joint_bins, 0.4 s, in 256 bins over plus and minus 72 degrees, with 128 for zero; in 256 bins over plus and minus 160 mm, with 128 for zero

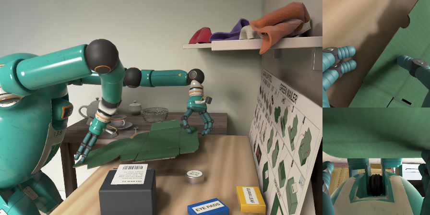R joints 127 40 -109 122 -55 53 -4, 242 -25 805, -50 2 -87, -3 -100 0, 126, tips 0 -75 145, 12 74 146, -12 74 147. L joints 105 27 -55 33 -84 81 -121, 680 17 855, -2 -46 -89, -83 -49 27, 59, tips 0 39 137, 12 -37 138, -12 -37 138. Torso joints 393. Base. Camera 595 -1070 1192, -5 98 -21, 100 4 -4

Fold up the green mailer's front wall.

126 128 126 129 125 126 129 255 128 128 128 128 128 128 128 128 128 123 133 127 146 127 125 138 119 128 128 128 128 128 128 128 128 128 128 128 128 128
